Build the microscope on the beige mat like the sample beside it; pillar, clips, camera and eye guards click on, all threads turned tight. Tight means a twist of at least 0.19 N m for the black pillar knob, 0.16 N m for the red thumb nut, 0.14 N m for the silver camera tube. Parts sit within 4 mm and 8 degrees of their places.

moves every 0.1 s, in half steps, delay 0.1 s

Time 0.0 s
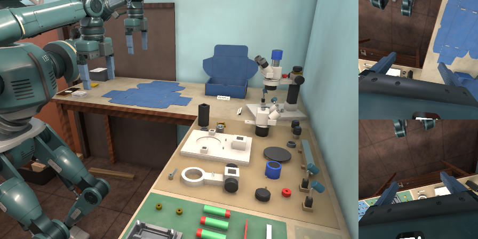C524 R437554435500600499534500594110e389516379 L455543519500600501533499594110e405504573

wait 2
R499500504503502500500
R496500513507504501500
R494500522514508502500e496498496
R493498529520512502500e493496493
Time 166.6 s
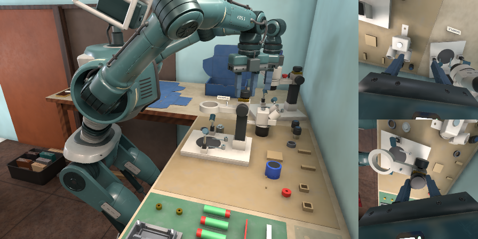C524 R551566439501600500598499521039e499503384 L585574489500600500524500597071e527523535

R500500500500538500500
R500500500500528500500e500502500
hold
hold
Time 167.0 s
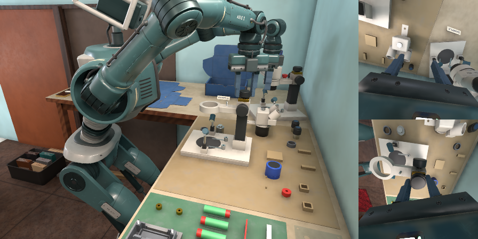C524 R551566439501600500600499504038e498503385 L585574489499600500524500597071e527523535

R500500500500502500504
hold
hold
R500500500500520500500
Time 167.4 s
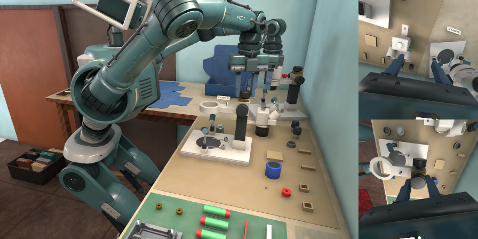C524 R551566439501600500600499503037e499503385 L585574489500600500524500597071e527523535

R500500500500536500500
R500500500500528500500
hold
hold
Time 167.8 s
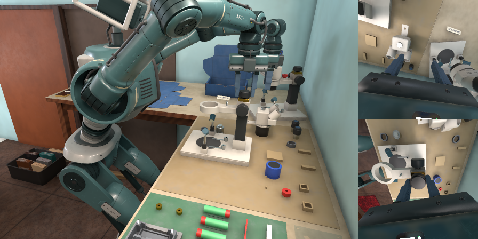C524 R551566439501600500599499487037e498503385 L585574489500600500524500597071e527523535

R501500499500520500504
R501500499500536500500
R500500500500542500504
R501500501500540500504
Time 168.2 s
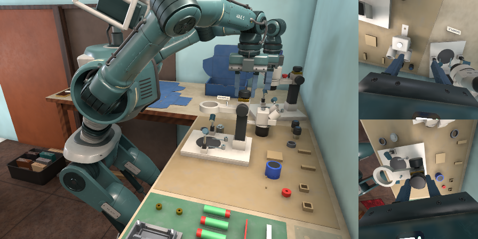C524 R551566439501600500595499470039e497502386 L585574489500600500524500597071e527523535

R501500501500526500500
R503498500500512500504
hold
hold
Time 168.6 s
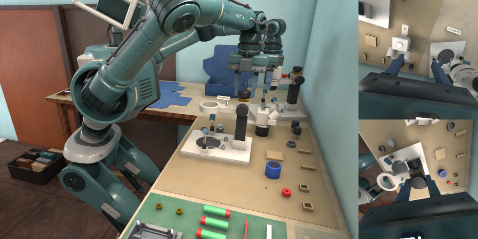C524 R551566439500600500592500460039e497501387 L585574489500600500524500597071e527523535

R501498499499504499510
R501498499499504499509e496492504
R499500501500500500500e496494504
hold
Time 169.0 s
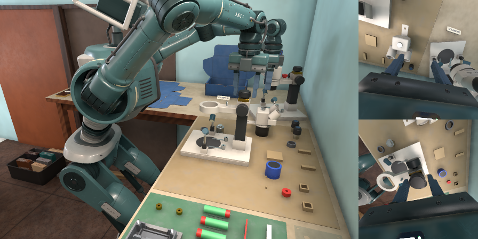C524 R551566439501600500591499459048e497500387 L585574489500600500524500597071e527523535

R500492500
R500474500
R500464497500498500494 L492502485
R501468490500492500500 L481510459
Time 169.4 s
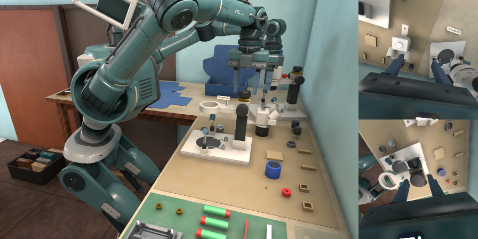C524 R551561439501600499591499459042e496499388 L585574488500600500524500597071e527523535

R502482480499482501494 L472522438e503498473
R501498469497474500500 L471534434e504502469
R502510456497460500500 L476540446e506508476
R501516445496442502500 L486538471
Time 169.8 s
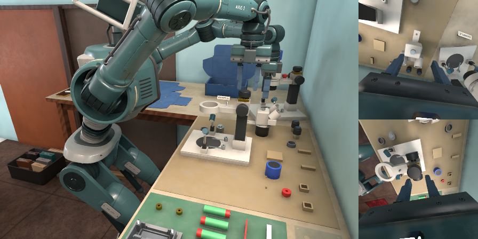C524 R551560434501600498597498474036e495500385 L580579476500600500524500597071e528523530

R502520438494430500500e495522455 L494528489
R503520436493424499500e490522454 L498520496
R503518436493420499500e489524452 L500512500
R505516440493418499500 L500508500
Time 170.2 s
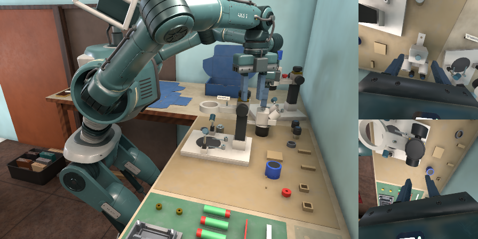C524 R552564419504600494594498534036e493506372 L578585473500600500524500597071e529526529

R505518440493418496500 L500506500
R504518442494420495500
R505518443496422496500e477530450
R507516442496420496500e473530452
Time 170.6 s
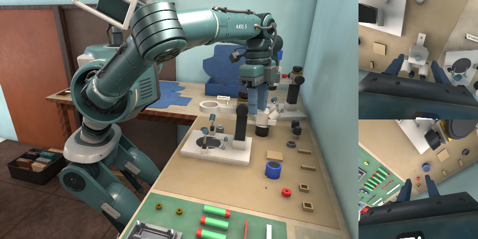C524 R553567407511599493564498577036e491511364 L578586473500600500524500597071e529526529

R505518440497424495500e469534451
R505518440497430495500
R503516449498444496500
R502510462500460497500
